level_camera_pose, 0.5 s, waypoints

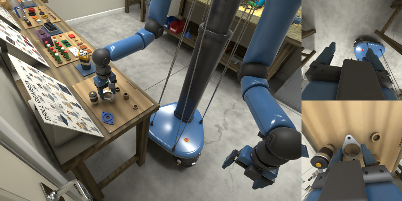R -177 642 594, 0 100 0, 75 0 66, 57. L 345 560 183, 0 100 0, -79 0 61, 94. Base. Camera 1484, 6 75 66, 100 -7 0
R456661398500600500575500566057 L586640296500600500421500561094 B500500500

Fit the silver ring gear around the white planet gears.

R445640414500600500575500566045
